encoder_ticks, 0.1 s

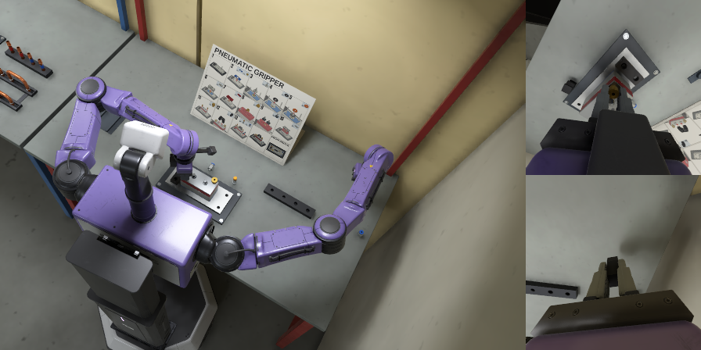R joints 111 59 57 58 76 100 -51, 563 -545 90, 0 0 -100, 25 -97 0, 19. L joints 93 27 95 128 -46 -115 -103, 309 19 117, 0 0 -100, 88 47 0, 19. Torso joints 689. Base. Camera -320 -342 1547, 46 8 -88, 40 -91 13
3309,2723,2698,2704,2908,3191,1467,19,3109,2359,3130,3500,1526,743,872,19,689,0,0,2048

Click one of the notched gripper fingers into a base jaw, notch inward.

3310,2724,2698,2708,2907,3190,1470,0,3001,2347,3209,3500,1544,618,458,0,690,0,0,2048
